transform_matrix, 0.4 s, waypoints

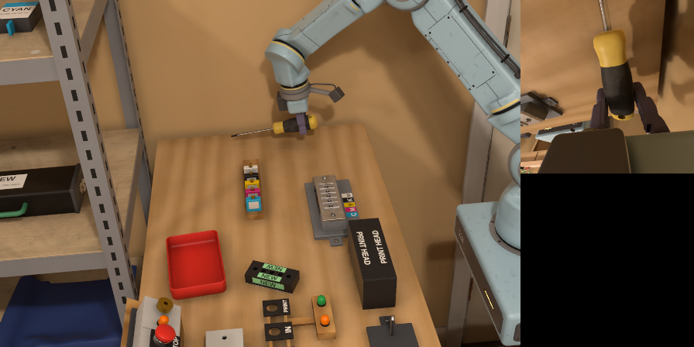R 477 -331 912, -13 1 -99, -13 -99 1, 32. Base. Camera 592 1047 1755, -1 -82 -57, -100 5 -7
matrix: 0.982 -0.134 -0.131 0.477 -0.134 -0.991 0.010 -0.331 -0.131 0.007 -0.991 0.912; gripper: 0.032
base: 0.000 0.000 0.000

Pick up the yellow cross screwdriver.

matrix: 0.869 -0.050 -0.493 0.451 -0.047 -0.999 0.019 -0.274 -0.493 0.007 -0.870 0.976; gripper: 0.026
